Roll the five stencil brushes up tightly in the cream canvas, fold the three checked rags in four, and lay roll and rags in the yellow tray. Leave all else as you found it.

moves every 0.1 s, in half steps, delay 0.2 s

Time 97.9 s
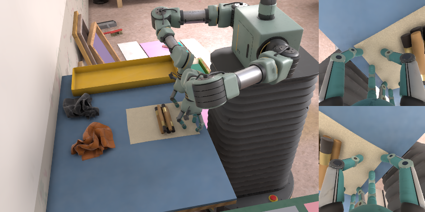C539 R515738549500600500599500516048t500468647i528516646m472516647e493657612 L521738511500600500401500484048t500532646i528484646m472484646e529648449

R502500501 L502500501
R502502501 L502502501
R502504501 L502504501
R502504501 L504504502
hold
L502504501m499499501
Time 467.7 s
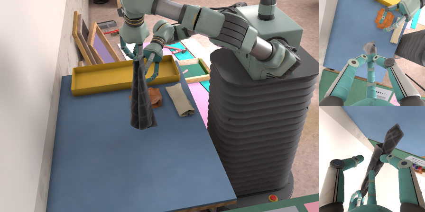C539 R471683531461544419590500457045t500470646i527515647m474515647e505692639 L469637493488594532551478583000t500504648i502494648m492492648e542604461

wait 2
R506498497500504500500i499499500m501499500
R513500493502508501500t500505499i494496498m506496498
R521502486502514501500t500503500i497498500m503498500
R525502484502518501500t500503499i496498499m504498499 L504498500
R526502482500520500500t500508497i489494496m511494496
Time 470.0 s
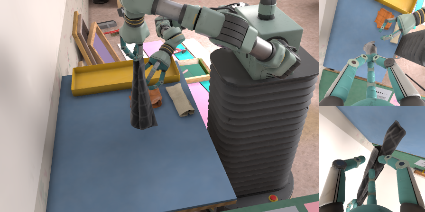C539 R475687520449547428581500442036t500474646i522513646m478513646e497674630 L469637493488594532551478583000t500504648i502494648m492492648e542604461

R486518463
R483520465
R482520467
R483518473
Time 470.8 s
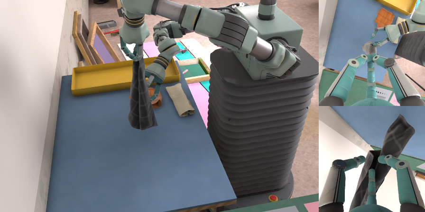C539 R470694507450550429581500442036t500474646i522513646m478513646e496677617 L469637493488594532551478583000t500504648i502494648m492492648e542604461

hold
hold
hold
hold
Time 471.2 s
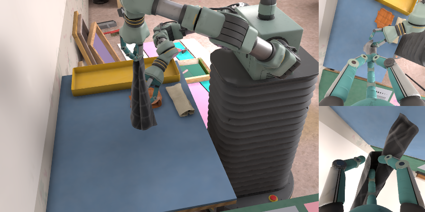C539 R468695505450550429581500442036t500474646i522513646m478513646e496678615 L469637493488594532551478583000t500504648i502494648m492492648e542604461

hold
hold
hold
hold
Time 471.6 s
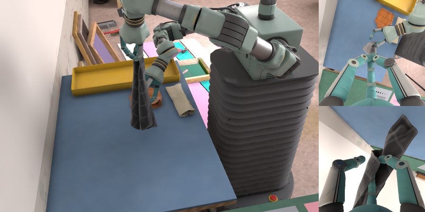C539 R468695505450550429581500442036t500474646i522513646m478513646e496678615 L469637493488594532551478583000t500504648i502494648m492492648e542604461

hold
hold
Rt500504500i496498500m504498500
hold
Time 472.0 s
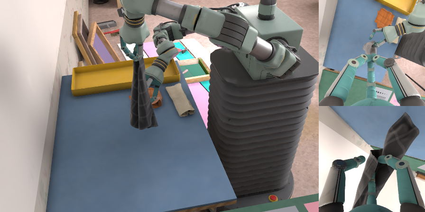C539 R468695505450550429581500442036t500474646i522513646m478513646e496678615 L469637493488594532551478583000t500504648i502494648m492492648e542604461

Rt500505500i496498500m504498500
Rt500504500i496498500m504498500
Rt500504500i496498500m504498500
Rt500504500i496497500m504497500
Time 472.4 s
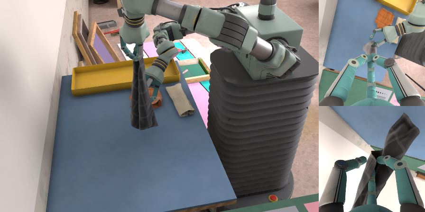C539 R468695505450550429581500442028t500478646i519511646m481511647e496678616 L469637493488594532551478583000t500504648i502494648m492492648e542604461

Rt500504500i496497500m504497500
Rt500504500i496497500m504497500
Rt500504500i496498500m505498500
Rt500504500i495498500m505498500
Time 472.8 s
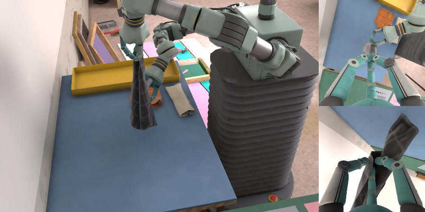C539 R468695505449550429581500442017t500483646i514508647m486508647e496678616 L469637493488594532551478583000t500504648i502494648m492492648e542604461

Rt500504500i495498500m505497500
Rt500505500i495497500m505497500
Rt500505500i495497500m505497500
Rt500505500i495496500m505497500
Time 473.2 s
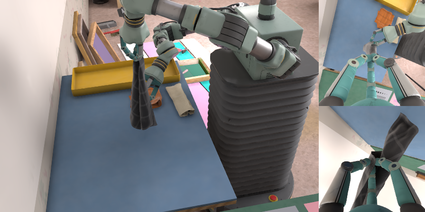C539 R468695505449550429581500442006t500488646i509506647m491505647e496678616 L469637493488594532551478583000t500504648i502494648m492492648e542604461

Ri494495499m506496499
Rt500502499i493495498m507495498
Rt500510495i489492493m511492493
Rt500517491i482488487m518488487
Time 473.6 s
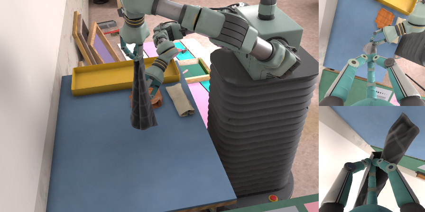C539 R468695505450550429581500442002t500489648i507505649m494505649e496678616 L469637493488594532551478583000t500504648i502494648m492492648e542604461

Rt500521488i477486482m522486482
Rt500521489m522486483
hold
hold
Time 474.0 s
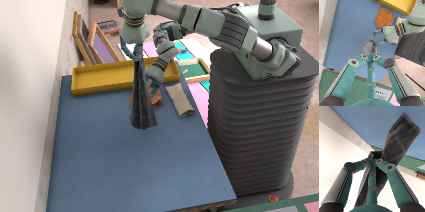C539 R468695505449550429581500442000t500489648i506504649m496504648e496678616 L469637493488594532551478583000t500504648i502494648m492492648e542604461

hold
hold
hold
hold
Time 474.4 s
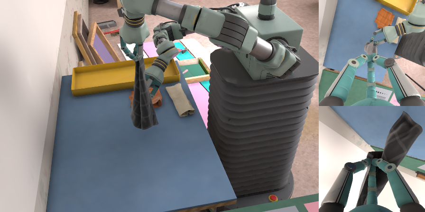C539 R468695505450550429581500442000t500490648i506503649m496504648e496678616 L469637493488594532551478583000t500504648i502494648m492492648e542604461

hold
hold
hold
hold
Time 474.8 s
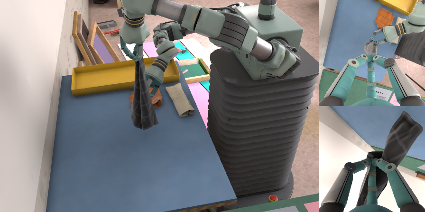C539 R468695505450550429581500442000t500490648i506503649m496504648e496678615 L469637493488594532551478583000t500504648i502494648m492492648e542604461

hold
hold
hold
hold
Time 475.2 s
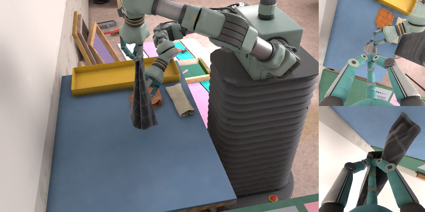C539 R468695505450550429581500442000t500490648i506503649m496504648e496678615 L469637493488594532551478583000t500504648i502494648m492492648e542604461

hold
hold
hold
hold
